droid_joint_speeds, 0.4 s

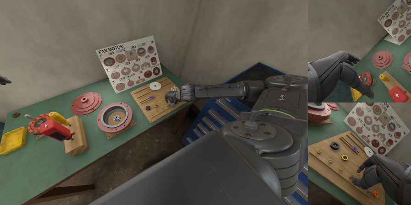R joints 49 82 -78 129 32 -49 63, 420 -293 47, 0 0 -100, 100 9 0, 10, tips 13 24 104, 13 55 105, 5 37 62, -8 34 56, -18 33 50. L joints 147 61 -128 113 91 -67 49, 502 270 351, 0 0 -100, -100 0 0, 81, tips 13 10 103, 18 -89 104, 3 -90 105, -11 -90 102, -24 -88 86. Torso joints 715. Base. Camera 119 -34 569, 53 -27 -80, -46 -89 0

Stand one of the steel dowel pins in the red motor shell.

[-0.05, -0.06, -0.03, -0.06, -0.09, 0.02, 0.02, 0.86, 0.000, 0.000, 0.000, 0.000, 0.000, 0.000, 0.000, 0.000, 0.000, 0.000, 0.000, 0.000, 0.000, 0.000, 0.000, 0.00, 0.00, 0.00, 0.00, 0.00, 0.00, 0.00, 0.00, 0.000, 0.000, 0.000, 0.000, 0.000, 0.000, 0.000, 0.000, 0.000, 0.000, 0.000, 0.000, 0.000, 0.000, 0.000, 0.000, 0.000, 0.000, 0.000]
